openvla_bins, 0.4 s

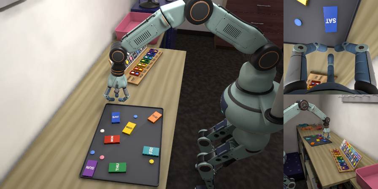R -123 25 1017, -10 80 60, -89 -34 30, 22, tips 0 -19 132, 17 10 132, -16 10 132. Base. Camera 741, 0 -77 -64

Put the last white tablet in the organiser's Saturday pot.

102 180 80 124 131 132 39 128 128 128 128 128 128 128 128 128 128 128 128
